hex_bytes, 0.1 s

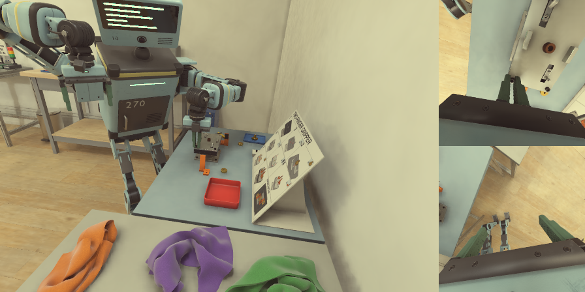R -408 238 727, 0 100 0, -80 0 -60, 110. L -70 440 885, 0 100 0, 100 0 -6, 9. Base. Camera 531, 3 45 89, 100 -7 0

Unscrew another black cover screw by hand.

8008008008008008000008008008008007FD53FFF3800800800
